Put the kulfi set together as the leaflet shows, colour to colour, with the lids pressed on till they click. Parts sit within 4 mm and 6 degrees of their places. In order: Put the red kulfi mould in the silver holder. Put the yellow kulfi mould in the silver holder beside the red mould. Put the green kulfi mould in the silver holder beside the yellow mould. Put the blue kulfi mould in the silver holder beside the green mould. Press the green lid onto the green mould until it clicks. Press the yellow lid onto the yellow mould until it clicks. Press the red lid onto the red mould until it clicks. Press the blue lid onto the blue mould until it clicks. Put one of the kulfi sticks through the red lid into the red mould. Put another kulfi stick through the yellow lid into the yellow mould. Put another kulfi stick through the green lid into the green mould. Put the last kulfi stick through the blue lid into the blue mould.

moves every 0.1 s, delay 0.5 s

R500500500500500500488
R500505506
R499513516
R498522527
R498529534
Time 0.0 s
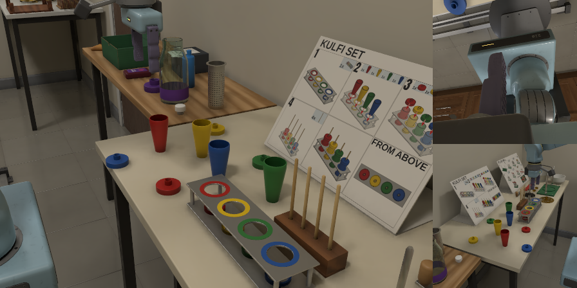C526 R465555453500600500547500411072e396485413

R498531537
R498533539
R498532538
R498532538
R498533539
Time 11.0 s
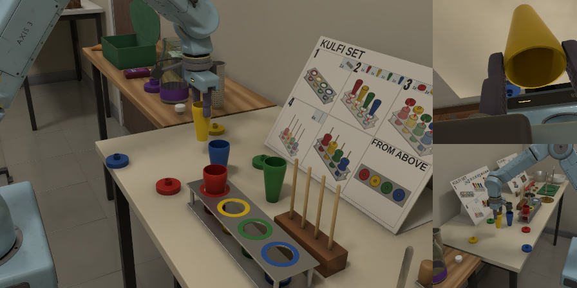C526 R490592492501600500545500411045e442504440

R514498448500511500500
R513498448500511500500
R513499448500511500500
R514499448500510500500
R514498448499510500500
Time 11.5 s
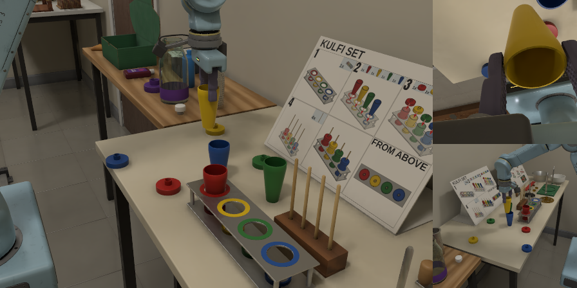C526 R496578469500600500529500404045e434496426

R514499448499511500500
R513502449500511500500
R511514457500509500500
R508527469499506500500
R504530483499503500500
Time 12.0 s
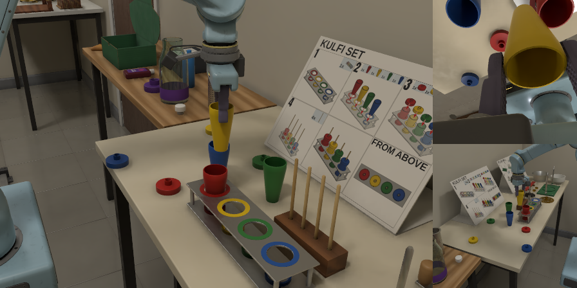C526 R503577441500600500509500400045e432494417

R502526493
R500515498
R500505500
hold
hold
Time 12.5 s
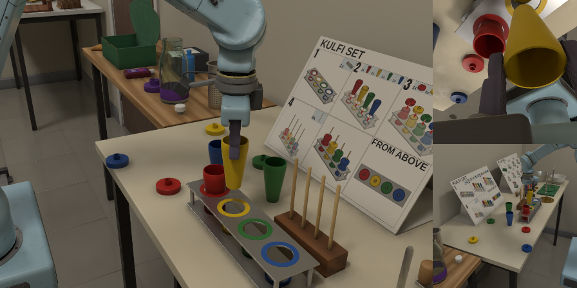C526 R509587421500600500495500400045e438496412

R500507501
R500515501500501499500
R500522501
R499525500
R500522500
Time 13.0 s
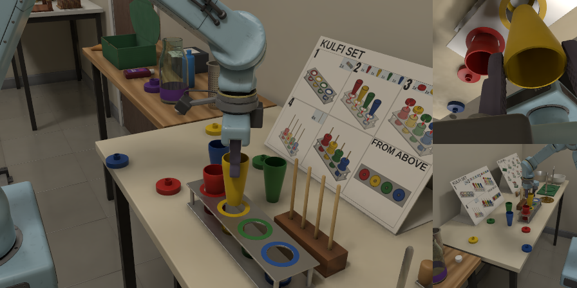C526 R509591420500600500495500400045e439497412

R500517500
R500511500
R500506500
R500502500
hold
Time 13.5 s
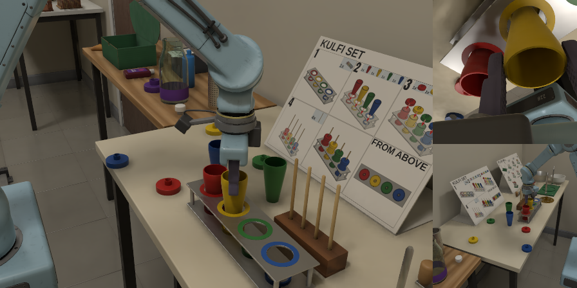C526 R509602421501600500494500400045e444500412

hold
hold
R500500500500499500510
R500500500500500500508
hold
hold
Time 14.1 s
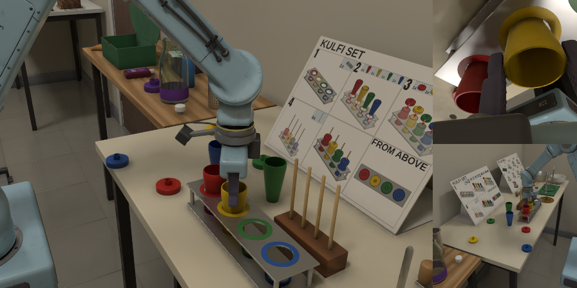C526 R509605421501600500494500400045e446501412

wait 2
R500497501
R500493503
R500487503
R502482503500499500507
R508478512
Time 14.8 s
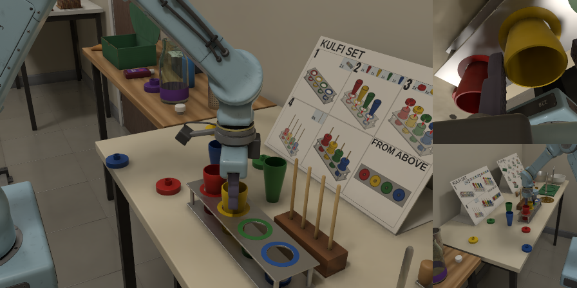C526 R509605421501600500494500400053e446501412

R517479524
R524486534
R529495540
R530500543500500501500
R528502540e525521516
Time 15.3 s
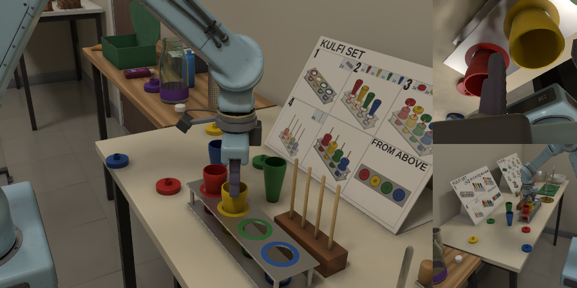C526 R509598422501600500495500400057e444500413

R521506530
R513511518
R505509508
hold
R500500500
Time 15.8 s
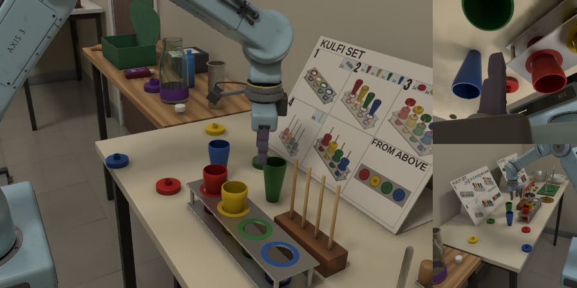C526 R523593442500600499495499400060e451505421

hold
R501501499
R503509498
R505517497
R504520496
R501518496
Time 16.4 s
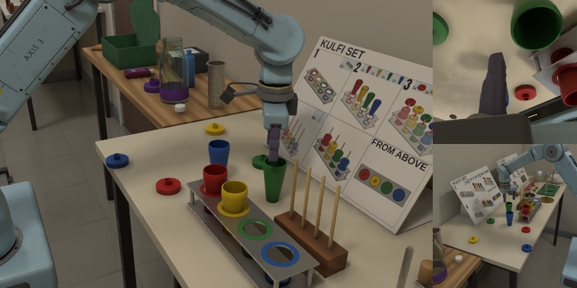C526 R528597449500600500495500400060e458511425

R499513498
R500508499
hold
hold
R500500500500500500482
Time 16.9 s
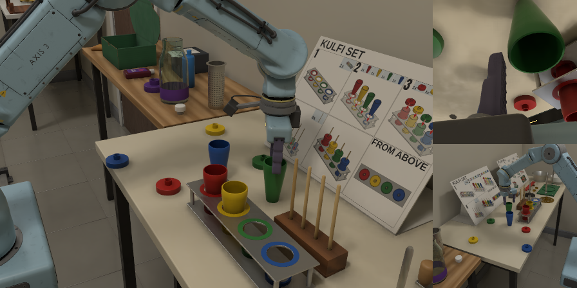C526 R530605448500600500495500400061e461515425

hold
hold
hold
hold
hold
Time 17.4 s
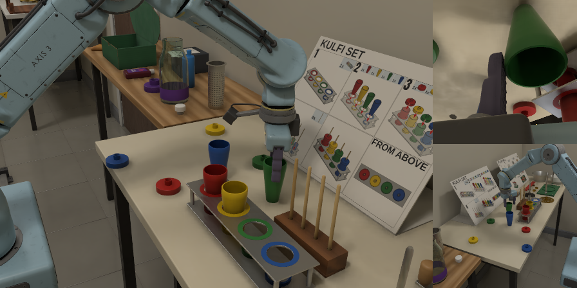C526 R530607447500600500495500400060e462515425

R499486499500500500497
R499472497
R496462489
R494460479
R491462469
R489468463
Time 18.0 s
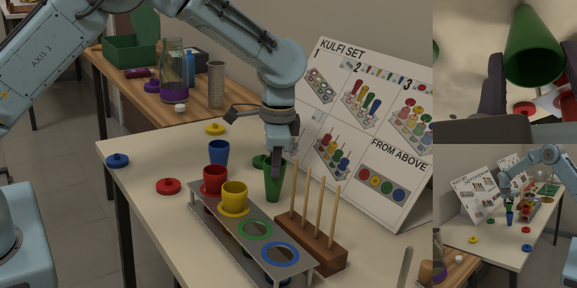C526 R529606447500600500495500400044e462515425

R487475459
R486479455
R486486454
R487494454
R488510458
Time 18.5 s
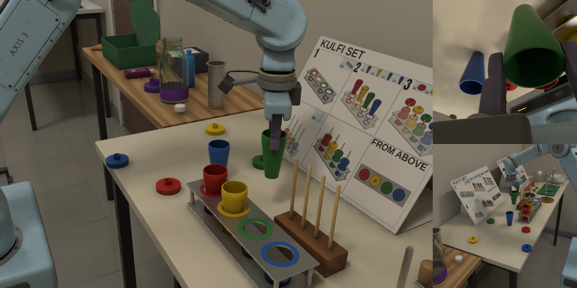C526 R526585435500600500495500400044e451505418

R490525466
R494529481
R498524493
R500514499
hold
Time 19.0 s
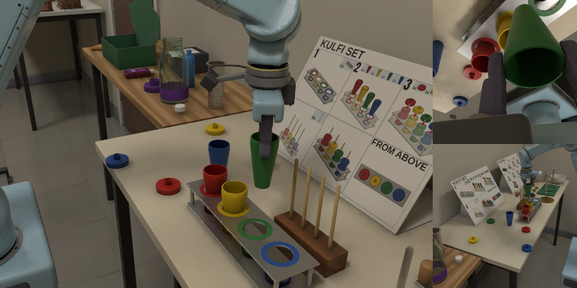C526 R519580410500600500495500400044e443499408

hold
hold
R500507501
R500515501
R500522500
